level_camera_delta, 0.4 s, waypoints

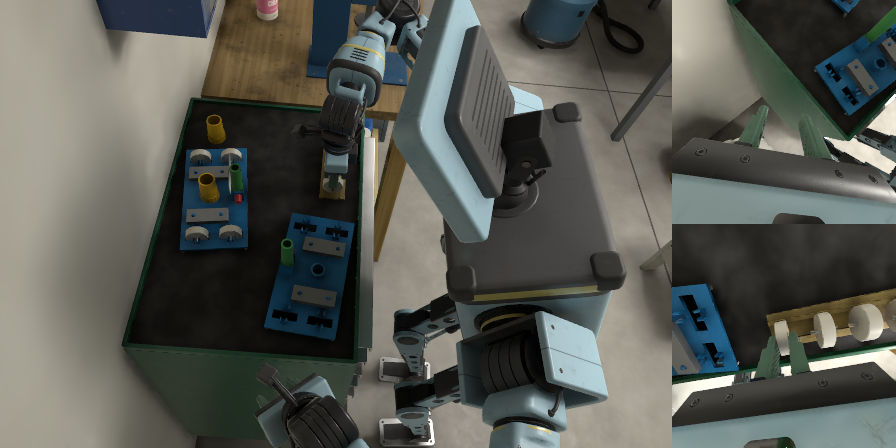R 65 972 748, 0 100 0, 3 0 100, 15. L -33 899 238, -34 82 45, 81 2 58, 44. Base. Camera 1023, 6 84 54, 100 -7 0

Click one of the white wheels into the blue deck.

R498457464500502500485 L500500500
